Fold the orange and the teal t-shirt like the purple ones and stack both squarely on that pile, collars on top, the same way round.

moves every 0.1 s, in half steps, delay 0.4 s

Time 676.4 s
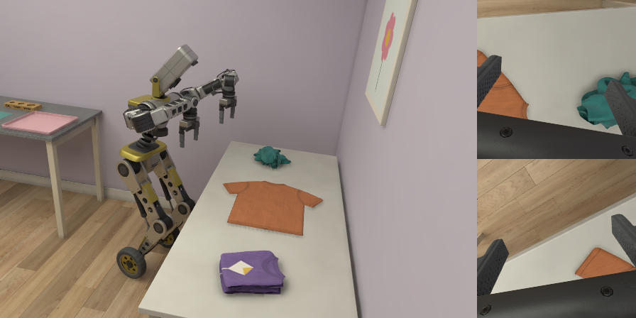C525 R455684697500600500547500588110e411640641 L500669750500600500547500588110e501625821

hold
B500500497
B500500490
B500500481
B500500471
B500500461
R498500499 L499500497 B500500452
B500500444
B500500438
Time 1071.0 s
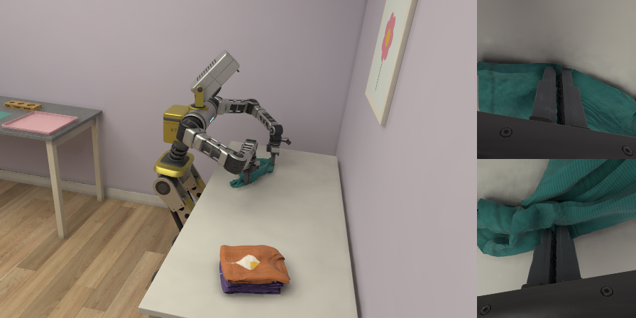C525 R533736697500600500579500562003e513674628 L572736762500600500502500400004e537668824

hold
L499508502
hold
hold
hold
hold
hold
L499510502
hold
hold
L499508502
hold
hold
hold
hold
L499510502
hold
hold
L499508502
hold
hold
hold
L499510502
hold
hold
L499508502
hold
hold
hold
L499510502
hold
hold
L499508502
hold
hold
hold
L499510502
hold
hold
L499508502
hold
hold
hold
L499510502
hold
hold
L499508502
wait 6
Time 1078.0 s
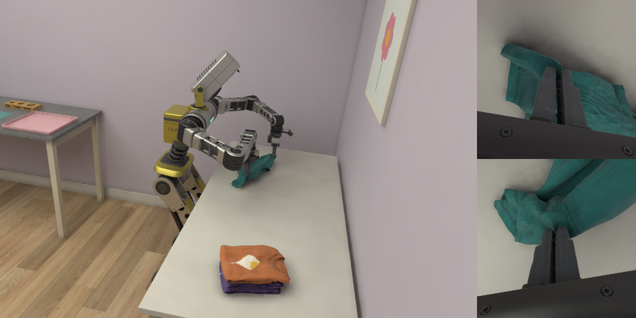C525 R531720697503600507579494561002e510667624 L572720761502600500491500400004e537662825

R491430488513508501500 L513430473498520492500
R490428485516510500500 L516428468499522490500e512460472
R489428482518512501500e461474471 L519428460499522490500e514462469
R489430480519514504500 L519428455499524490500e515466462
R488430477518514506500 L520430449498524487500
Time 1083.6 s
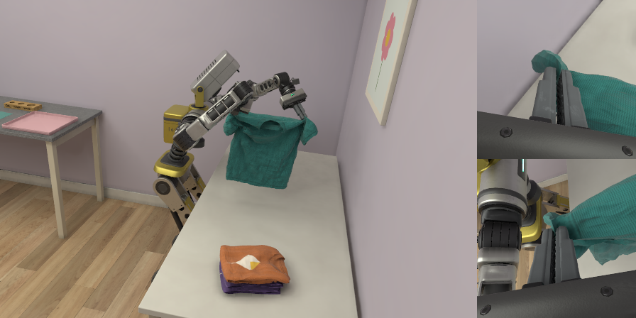C525 R506624648487565575596526494002e462639602 L585625650548560436412537469004e527626741

R501516519 L499516513504502500500
R501520522499500502500 L500518516504502500500
R502522524497500501500 L501520519503500502500
R502524529497500501500 L500522521505500503500
R502526533499500502500 L500524523508502502500
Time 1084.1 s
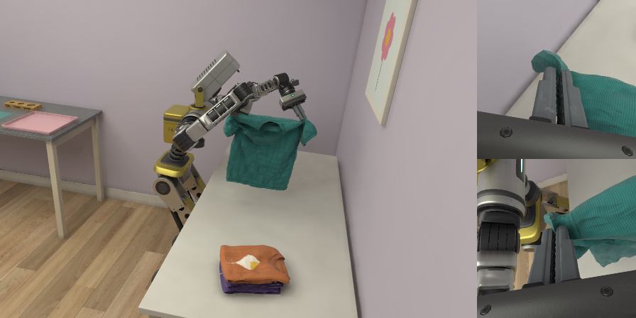C525 R506627651487565575596527494002e461640601 L584627651548561437412537470004e530626744

R503528534498500503500 L502526524508502502500
R504530537496500502500 L503530527508502502500
R506530542 L504532533508502502500
R505532547497500501500 L505534535510502503500
R506534550495498501500 L506536538512502503500
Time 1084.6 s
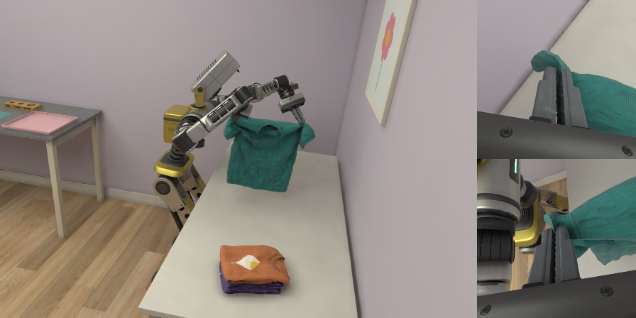C525 R507633658486566574596527494002e461642601 L584633657546565440411537473004e535628751

R507538552495498501500e513486505 L505538540512502503500
R506538554496500502500 L507538541512502503500
R506538554495500501500 L507538543515502502500
R508538553495498501500 L506540542515502502500
R508538553495500501500 L506540542512502503500
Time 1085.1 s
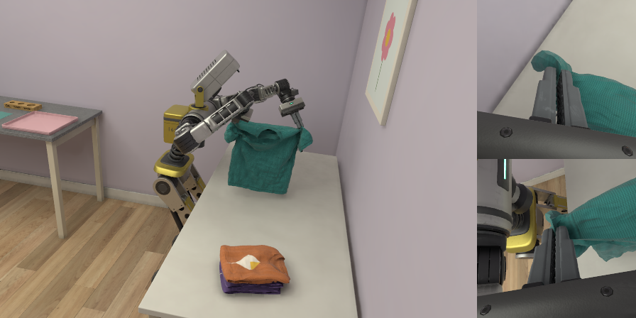C525 R508642670484569571596529493002e463642601 L586642666543571445410538478004e540631759

R507540552496500500500 L507540543511502504500
R507542552494500499500 L507540543511502504500
R507542552494500499500 L506542542511504504500
R505542551494500499500e534480517 L505542544511504504500
R505542551496500500500e535478520 L505542544511502504500
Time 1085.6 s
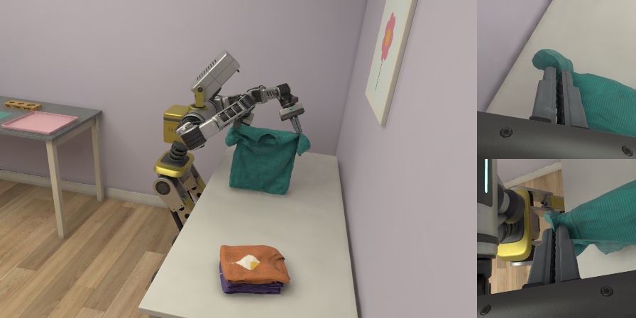C525 R510653685483572567595530493002e469638603 L587653677541578453409538484004e544635768

R507542552495500497500 L505542544510502503500
R508542551495500497500 L506544545510502503500
R508542551496502500500 L507544543509504505500
R508544551496502500500 L507542543507504504500
R508542551497500498500 L509544544507504504500
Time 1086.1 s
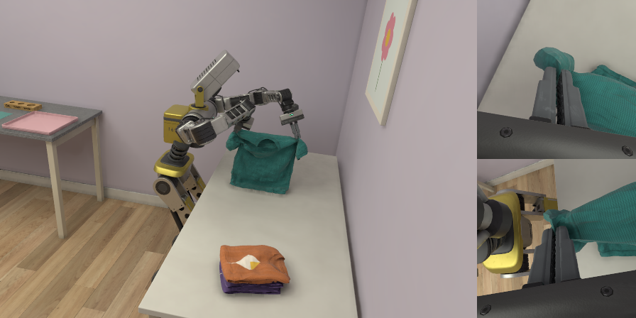C525 R512664699483576563595529492002e479633608 L589664689537584461407536490004e547639776

R509542549498500496500 L509544544507504504500
R510544550498502496500e542482543 L507544543506504506500
R510544550498502496500 L507542543504504505500
R510542550 L509544544505504503500
R509542549499502497500 L509544544505504503500
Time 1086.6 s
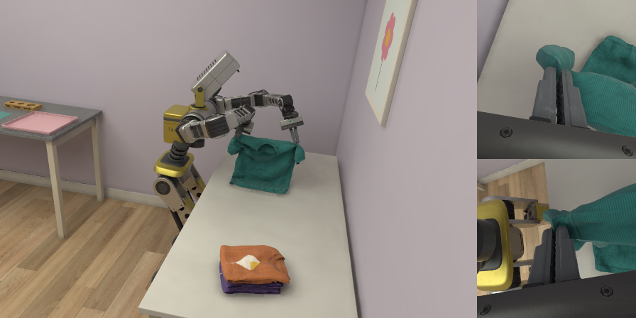C525 R514676714484579560596527490002e492629616 L591676702533588466406533496004e549645786

R509544549 L507544543504506505500
R509544549 L508544546504506505500
R510544550499500497500 L510546547504504505500
R510544550 L510544547502504504500
R508544551 L507544548501504503500
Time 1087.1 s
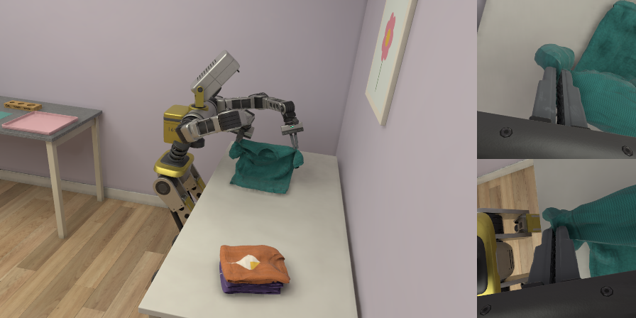C525 R517688727487580558596524489002e505626629 L593688713528591470404530501004e548651795

R509544549 L508544551501504503500
R509544549501502498500 L509544552501504503500
R510544547 L509544549499504502500
R508542546503500499500 L508544546499504502500
R508542546503500499500 L509542544499504502500
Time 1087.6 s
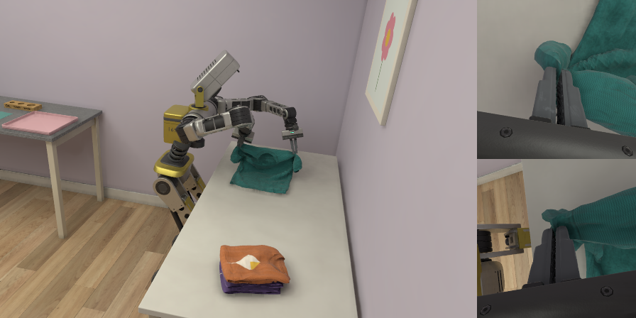C525 R520700741488581558597522489002e516627645 L596701726523593471404526506004e547658804

R507538543504502498500 L507538543496504502500
R507534541505502499500 L507536543496504502500
R506532538505500499500 L508532539497504501500
R508530535505500499500 L508528535497504501500
R506524534505502499500 L506526534496504502500
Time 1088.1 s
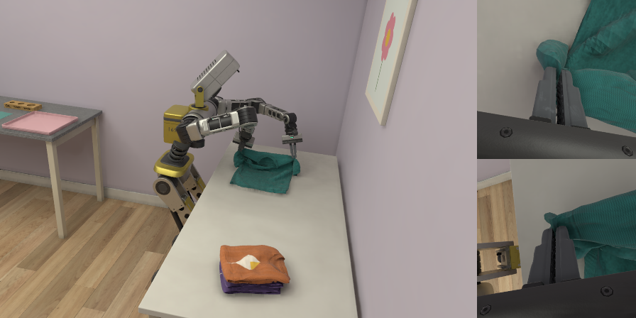C525 R522712754489580559597522489002e523632660 L598713739520593470403524509004e543664814

R505522531505502499500 L505524531
R506520526504500500500 L506520529497502501500
R505518524504500500500 L505518524497502501500
R503516523 L504516521497502501500
R503512518503502499500 L502512520497502501500
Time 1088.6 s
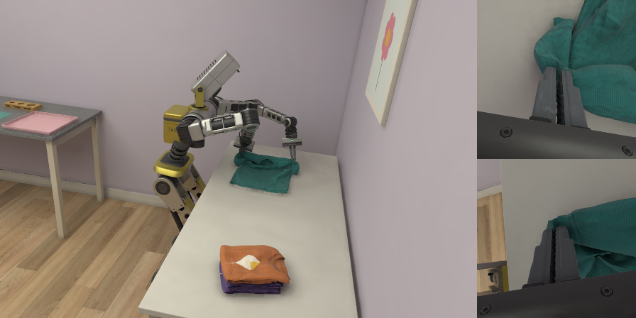C525 R524721765491577563597521489002e526637671 L600721750517592465403522512004e539668820

R503510515 L503510515
R503508511503500499500 L503508511
R501504505 L500504507500502500500
L501502503
hold
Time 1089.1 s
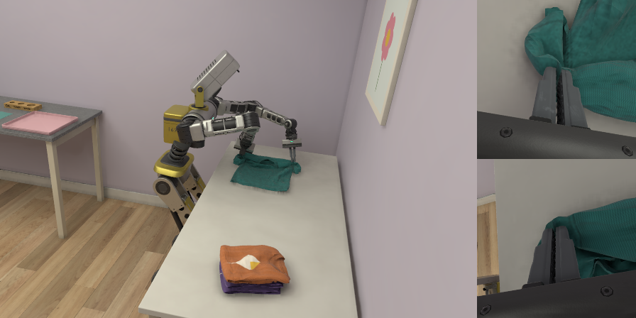C525 R526726771491575565597521489002e528643677 L601726757515591463403522514004e537671823

hold
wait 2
R501500505503500499500 L501498505
R503498511 L500496512497500501500
R503498518505502499500 L502496520
R504496525508502498500 L504496525498500499500
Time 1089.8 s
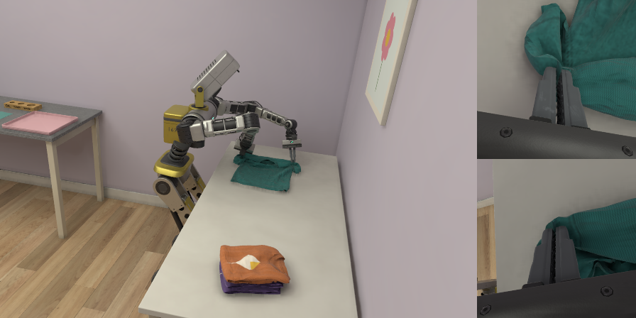C525 R526727773491574566597521489002e528644678 L602727758515591462403522514004e537671823

R506496529511502497500 L504496530497500498500
R507496532511502497500 L504496533496500500500
R506498534511502497500 L505498535
R508498535511502497500 L505498535497500501500
R506500534511502497500 L504498533496500500500
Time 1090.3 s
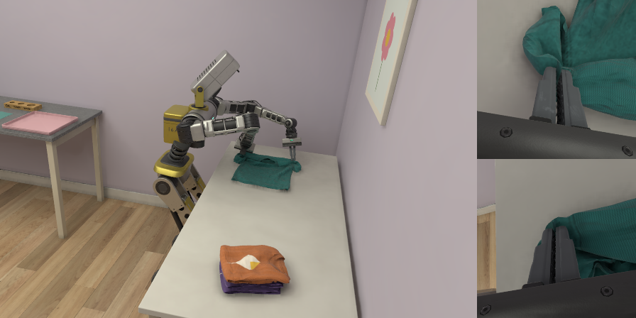C525 R527726777493571570597520489002e528645680 L602726763515591461404522514004e535671825

R507500532509502496500 L504500533496500500500
R507502532506500497500 L506502534496500500500
R509502533506502497500 L506504534496500500500
R507504532508502498500 L505506531496502500500
R508506530506502497500 L504506533
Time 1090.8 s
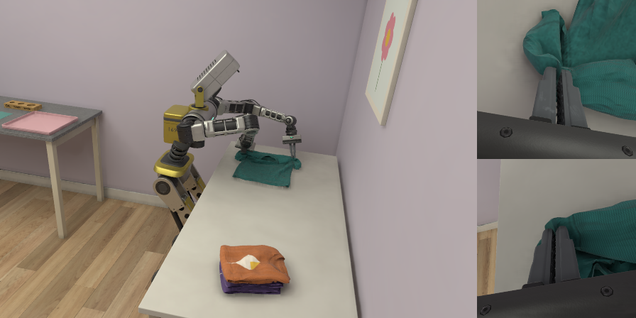C525 R529726786496564577598518490002e528648685 L604726772515589457403522513004e532671829

R506506526505502499500 L505506528497500501500
R505506524504502498500 L505506524
R503504518504500498500 L504506516498500499500
R503504511 L503504511498500499500
R502502504
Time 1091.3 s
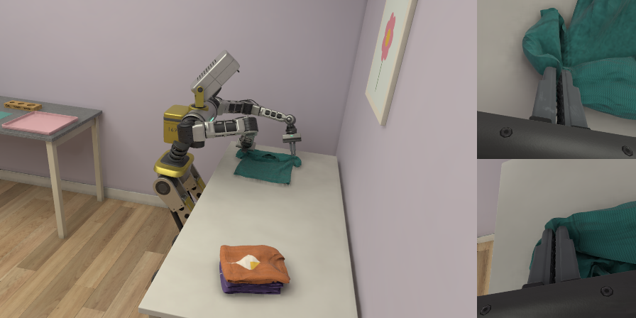C525 R531727795499559581598516490002e527653691 L605727781515587454404523513004e530672832

hold
hold
hold
R500500500500500500526 L502500501498500499524
L502498504
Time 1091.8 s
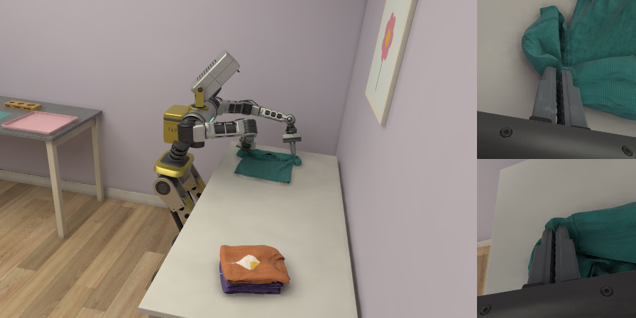C525 R531728798500557582598516490002e527657693 L606728784515587452404523512004e529673832

R500498500 L501498505
R500496500 L502498504
R500496500 L502498504498502499500
R501496498500502500500 L501496503
R501494498 L501496503
R498494499 L502494504
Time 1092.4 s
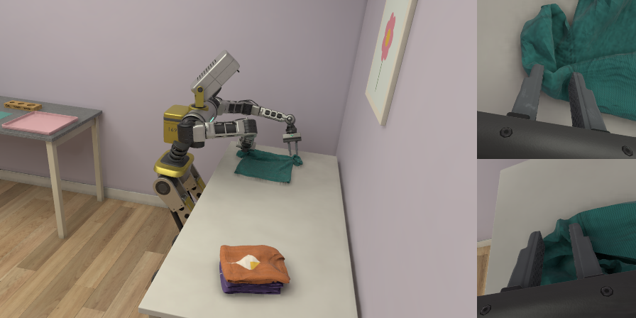C525 R531728798500557582598515490028e527656693 L606728785515586452404524512028e529673832

R499492497 L502492504503500499500
R499488497497500501500 L500488504504498500500e501486503
R500482496496500500500 L500484504504498500500
R499480495 L500482504504500500500
R499478495497500501500 L500480504504500500500
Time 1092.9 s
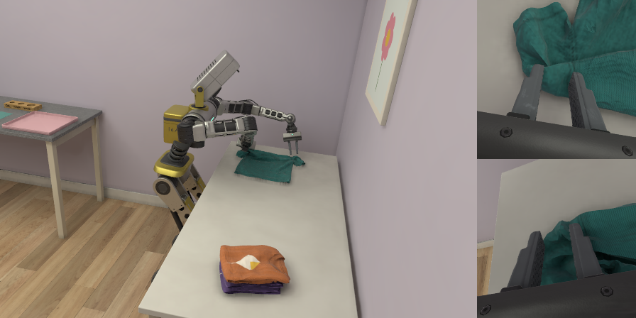C525 R531726798500557582598516489028e526654694 L607726786515586451404524513028e529673832

R499478495 L501478503504500500500
R499486497 L501486503
hold
hold
L500500500
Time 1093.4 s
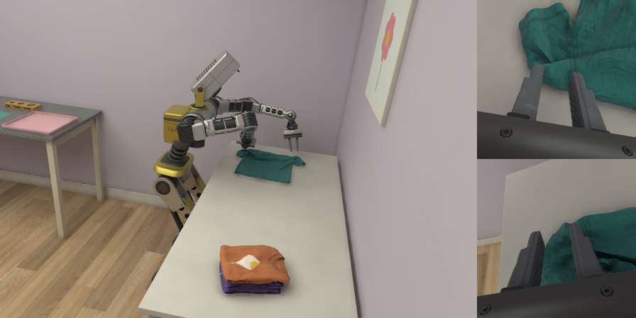C525 R531721797500560580598515488028e526648693 L607721787516588455404524513028e529670833

R499500497498500499500 L500500500500500500540
R500494488497498498500 L500496500500500500540
R501486478496496495500 L498494499502500501540
R504478465492494493500 L497490498503500502540
R501472454489490491500 L494488499506500501540
R502466444487488490500 L494484499506500501500
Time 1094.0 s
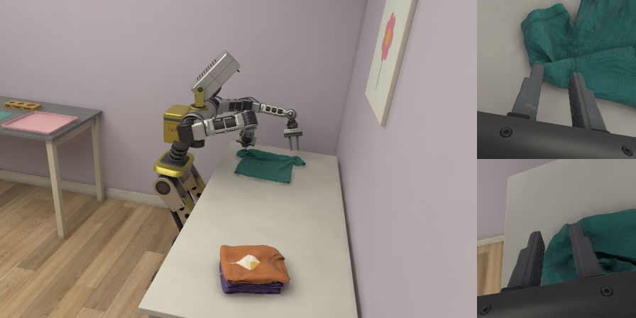C525 R531720796500560580598515488028e526646693 L607720787516588456404524513029e529669833

R503460435485488487500 L491482499508500502500
R505462427481486485500 L489480498508500502500
R506468425479482484500 L487478499510500503500
R508484431481478485500 L488480497510498503500
R510496439483476486500 L486480496511500502500
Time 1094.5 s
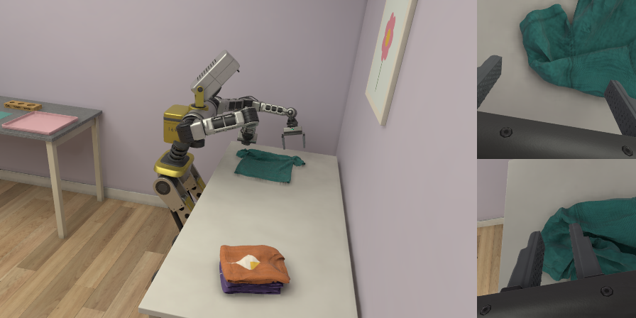C525 R532713786499566575600508494028e526639683 L606718787515590459403522514109e529667833

R511502444482476487500 L485484498511500502500
R512502447484474488500 L483484497510500503500
R513502450485472487500 L480488498511500504500
R513504450485474487500 L480492498511500504500
R513504454485474487500 L480496498510500503500
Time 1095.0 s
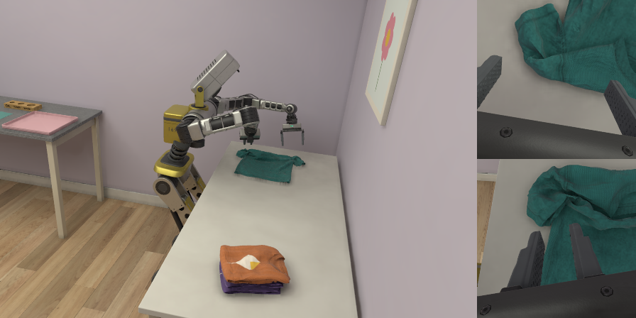C525 R533707767498578562599493512028e525634668 L602712786513594468403519516109e529664834

R514502455484474488500e496496486 L480498495508500502500
R518502457484474488500e496494491 L478500494507500504500
R517502459485474487500e496494491 L477500496507500504500
R516504461485472487500e497496494 L477500496507500504500
R518504462485472487500 L473500494507500504500
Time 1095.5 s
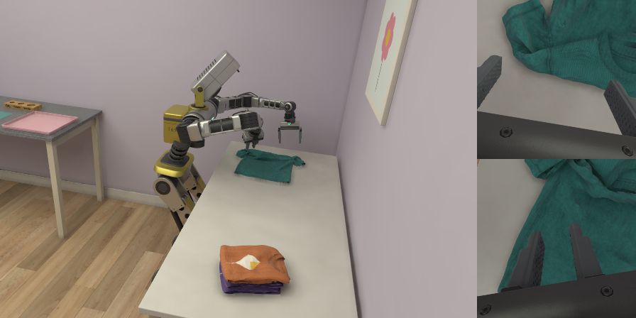C525 R537707753495587549591484538028e525636659 L597709786510597477403514517109e529662834

R520504461485474487500 L473502494507500504500
R520502461485474487500 L471502495507500504500
R519502463485474487500 L469500494507500504500
R519504463484474488500 L469500494507500504500
R519508463484472491500 L468502495507500504500
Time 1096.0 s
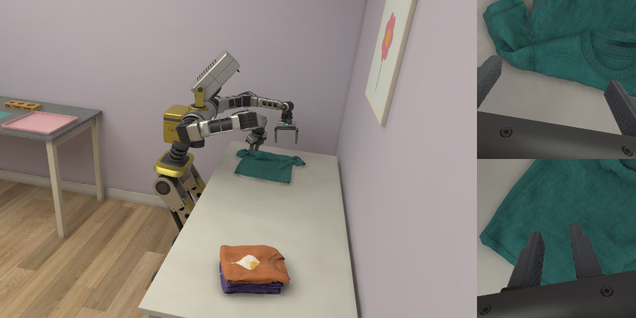C525 R541708741495594534576481562028e524635657 L591709785507598484402510518109e528661835

R521514464484472495500 L466502494507500504500
R521524464483472497500 L466502492508500502500
R520530465484472495500 L466502492508500502500
R520532470486474496500 L467502493507500504500e498492503
R518532476488478497500 L471502495505500503500
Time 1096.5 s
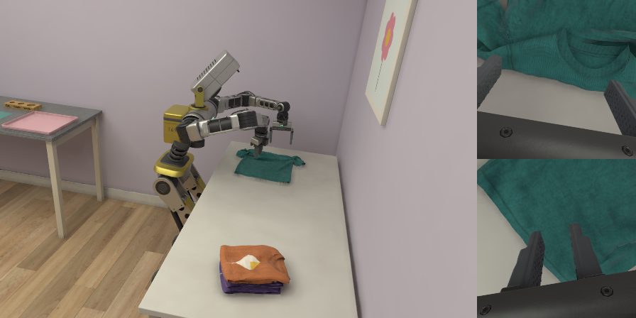C525 R547709731500598519556484582028e523634656 L582709783504599491402506518109e527661837

R516528479489482498500 L475502495505500503500
R512524484492484498500 L479502497
R510518487494488499500 L486500496502500504500
R508512491496492500500 L489500498
R503506495498496499500 L494500499
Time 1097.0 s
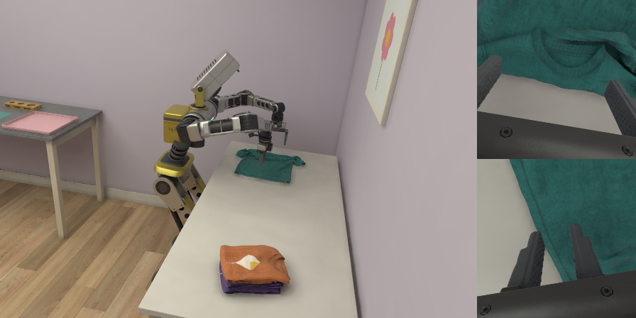C525 R552717722499600505533495594028e525638657 L574710781502600497402502518109e525660838

hold
hold
hold
R502512501
R502526501
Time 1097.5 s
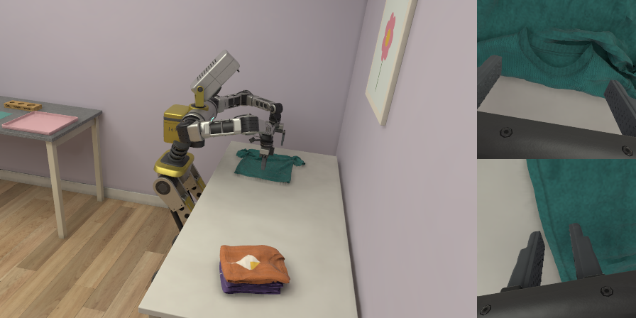C525 R554721719500600500523500597028e526640658 L570710781500600500402500518109e525660838

R500532500500502500500
R500530500
R500530500e504512509
R499530502500502500500e503508511
R500530500e504512509
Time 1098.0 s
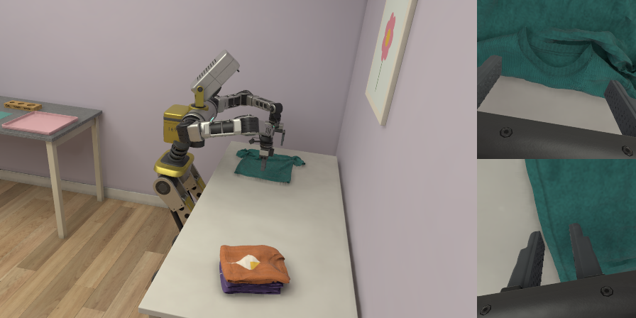C525 R554724719500600500524500597028e526642659 L570710781499600500402500518109e525660838

R500528500e504516505
R498518499
hold
R500500500
hold
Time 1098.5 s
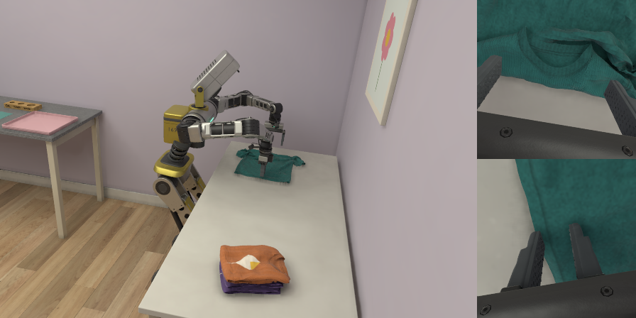C525 R554732719500600500525500597028e527645661 L570710781499600500402500518109e525660838

hold
R500502500
R500504500
R500506500
R500506500
hold
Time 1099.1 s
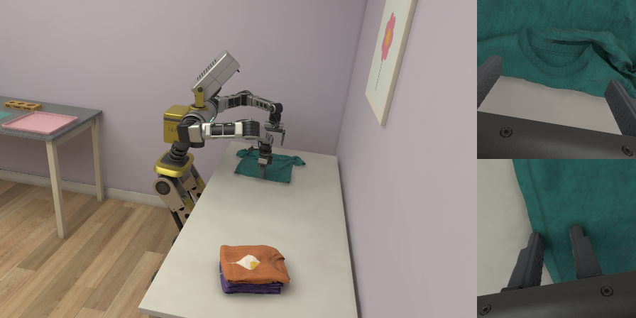C525 R554735719500600500525500597028e528647661 L570710781499600500402500518109e525660838

hold
R500502500498500499490
R500502500498500499490
R500504500500500500491
R500504500500500500491
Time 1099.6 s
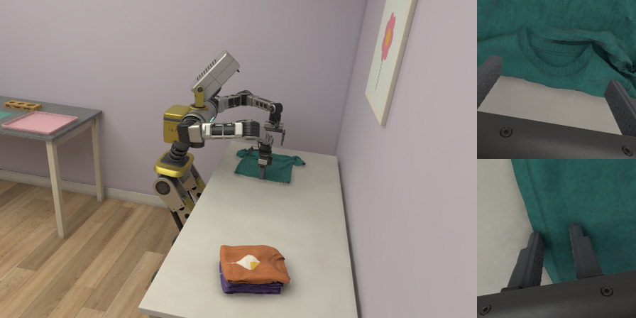C525 R554736719500600500525500597028e528647661 L570710781500600500402500518109e525660838

R500504500499500502495
R501506498
R499506497500500500500
hold
hold
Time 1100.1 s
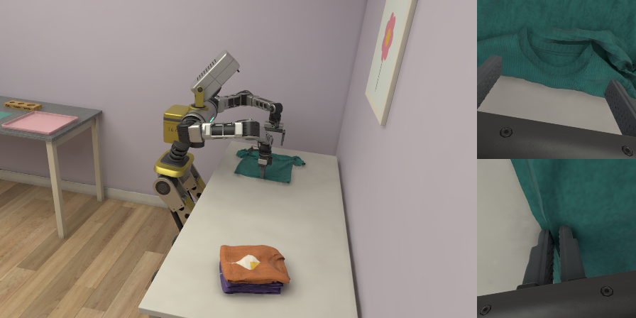C525 R554736719501600500526500597009e528647661 L570710781500600500402500518109e525660838

hold
hold
hold
hold
hold
hold
hold
hold
hold
hold
hold
hold
R499508497
hold
R499506497
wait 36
L499502495
R498506499502500501500 L497502489
R498504499503500499500 L498502483
R499502497504500500500 L497504477
R499500497504498500500 L495506472501502498500
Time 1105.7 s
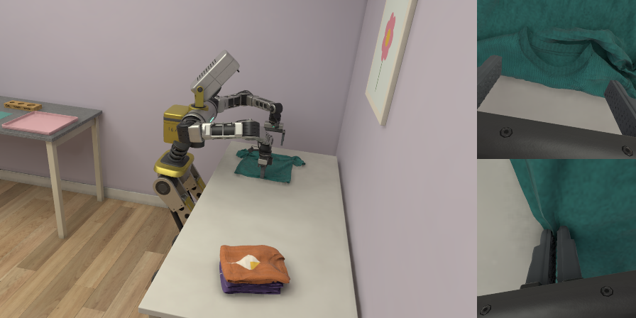C525 R554736719501600500526500597004e528647661 L570710781500600500402500518109e525660838

R498498496507498500500 L494508466
R499496495508500498500 L492512465
R500496493508500498500 L491514463
R498496492507498500500 L493514464
R499496490509498501500 L493514464
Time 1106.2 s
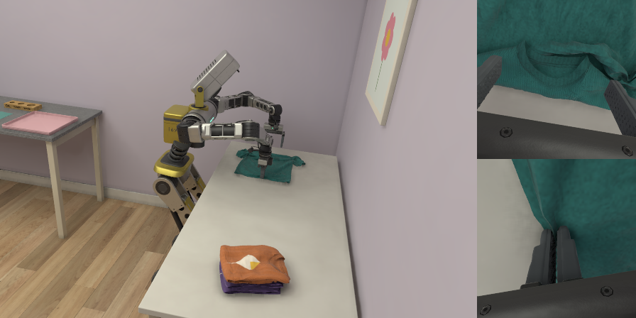C525 R554736719501600504525496597004e527648659 L568711775500600500402500519109e528660835

R497496489510498499500 L492516465
R496498486511500497500 L492518465e518502476
R495498481514500496500 L491522463e518502476
R493500475515500497500 L492526461
R494500471515498497500 L491530463
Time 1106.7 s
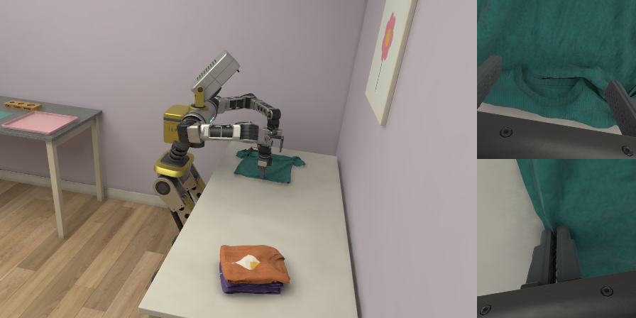C525 R554734717502599512524488596004e526647652 L566715765500600500402500519109e533662830

R493498468514498499500 L490530464
R493498468514498499500 L491530467
R494498471514500496500 L494532471
R495500476514500496500 L495530476
R495500481510500499500 L497530482
